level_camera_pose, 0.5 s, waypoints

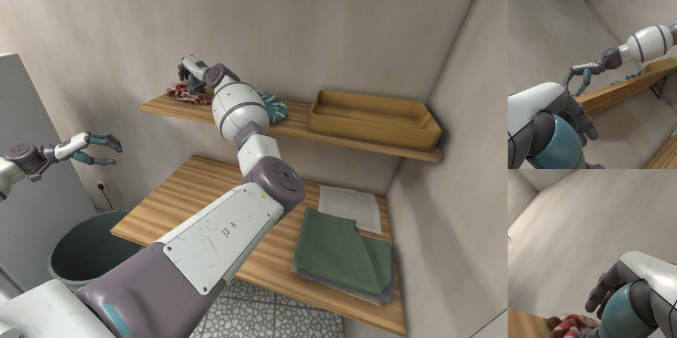R -257 260 959, -47 65 60, -39 -76 52, 25, tips 22 36 153, 30 81 155, 6 81 155. L -513 477 762, 73 58 36, -52 82 -25, 37, tips 21 -29 153, 30 -87 155, 6 -87 155. Base. Camera 1504, 1 57 82, 100 -2 0
R436565490453565560461424552025t500500500i500500500m500500500 L372619440573558536448582475037t500500500i500500500m500500500 B500500500

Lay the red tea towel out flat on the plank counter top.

R432565495453565560461424552025t500499500 Lm500501500
